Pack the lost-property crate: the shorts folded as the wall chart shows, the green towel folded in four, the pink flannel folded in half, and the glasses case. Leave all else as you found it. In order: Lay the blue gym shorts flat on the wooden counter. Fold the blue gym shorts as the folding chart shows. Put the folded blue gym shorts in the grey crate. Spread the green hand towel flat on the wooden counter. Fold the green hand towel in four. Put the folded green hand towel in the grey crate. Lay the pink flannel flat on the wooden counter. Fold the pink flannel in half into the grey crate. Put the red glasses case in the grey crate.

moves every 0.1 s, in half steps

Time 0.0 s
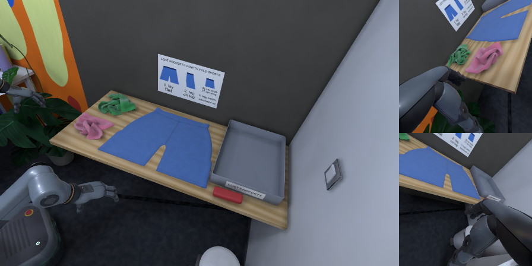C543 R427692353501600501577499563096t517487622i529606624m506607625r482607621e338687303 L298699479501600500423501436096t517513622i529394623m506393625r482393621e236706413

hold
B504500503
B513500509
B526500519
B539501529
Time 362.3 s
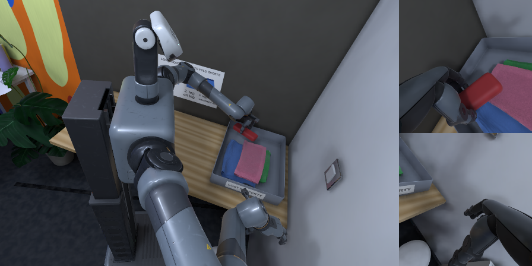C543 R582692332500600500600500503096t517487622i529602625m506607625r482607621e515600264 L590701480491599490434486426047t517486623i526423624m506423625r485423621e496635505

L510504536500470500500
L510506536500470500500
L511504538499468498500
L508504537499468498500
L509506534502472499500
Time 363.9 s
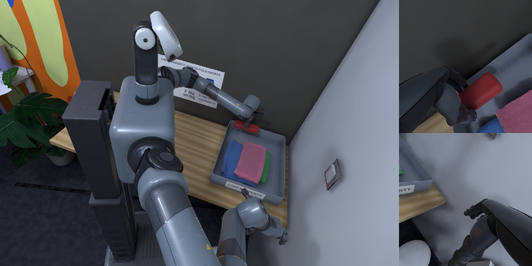C543 R583692332500600500600500503096t517487622i529602625m506607625r482607621e515600264 L594704494496599487469486406047t517486623i526423624m506423625r485423621e501639501

L500510500
L500510500
L500512500
L502512499502502499500
L502510499
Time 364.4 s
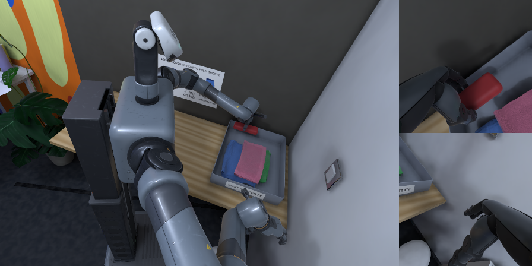C543 R583692332500600500600500503096t517487622i529602625m506607625r482607621e515600264 L594708494496599488469488406047t517486623i526423624m506423625r485423621e502641500

L502510499
L500510500
L500510500
L500510500502500499500
L500510500
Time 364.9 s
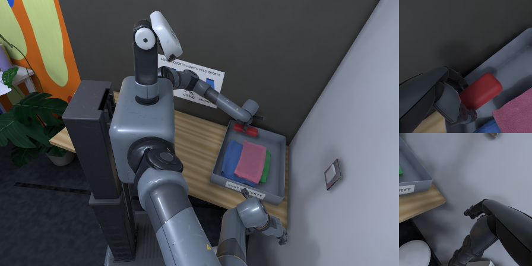C543 R583692332500600500600500503096t517487622i529602625m506607625r482607621e515600264 L594711494497599489468488406047t517486623i526423624m506423625r485423621e502642499

L500510500
L502510499
L501512497503502501500
L499510498e503498498
L500510500e502496499
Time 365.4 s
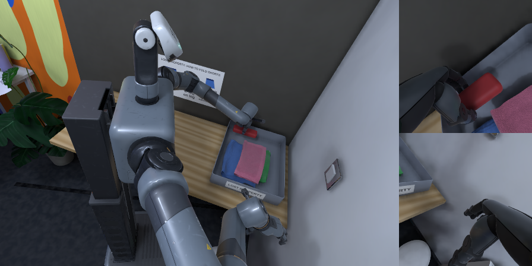C543 R583692332500600500600500503096t517487622i529602625m506607625r482607621e515600264 L595714494496599490468490406047t517486623i526423624m506423625r485423621e503643498

L501510502
L500512500
L498510501
L498510501
L500512500
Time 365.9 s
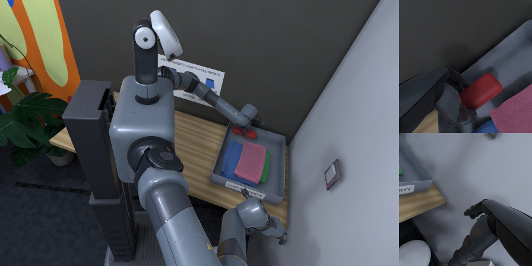C543 R583692332500600500600500503096t517487622i529602625m506607625r482607621e515599264 L595717494496599490468490406047t517486623i526423624m506423625r485423621e503644498

L500510500
L499510498
L500510500
L500512500
L500510500
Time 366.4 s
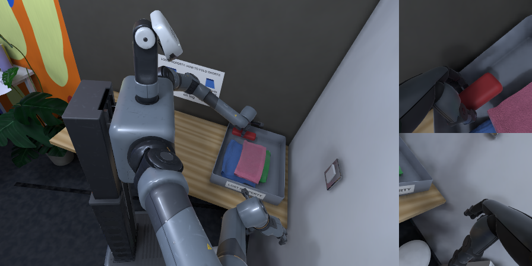C543 R583692332500600500600500503096t517487622i529602625m506607625r482607621e515599264 L595721494496599490468490406047t517486623i526423624m506423625r485423621e503645497

L500510500
L500510500502500499500
L500510500
L499510498
L499512498
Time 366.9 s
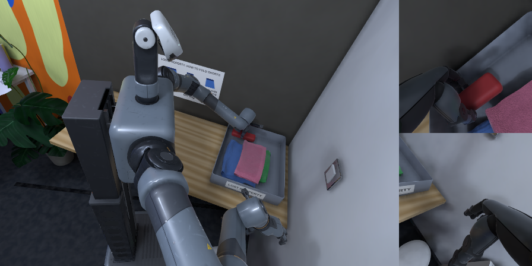C543 R583692332500600500600500503096t517487622i529602625m506607625r482607621e515599264 L595723494497600491468490406047t517486623i526423624m506423625r485423621e504646496

L500512500
L500510500
L500510500
L500510500
L500506500
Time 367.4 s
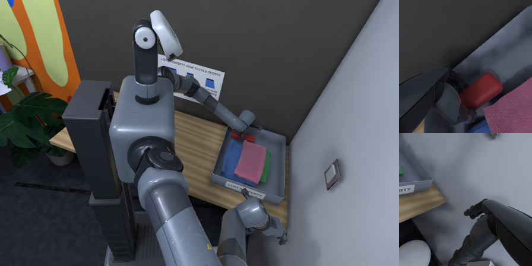C543 R583692332500600500600500503096t517487622i529602625m506607625r482607621e515599264 L595727494497600491468490406047t517486623i526423624m506423625r485423621e504648495

hold
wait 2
L500500500
L500502500
L500504500t502487499
L500504500
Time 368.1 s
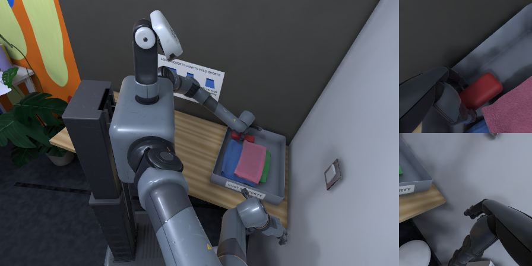C543 R583692332500600500600500503096t517487622i529602625m506607625r482607621e515599264 L595728494497600491468490406047t517486623i526423624m506423625r485424621e504648494

L498504501
L498504501
L500506500
L500506500
L500504500
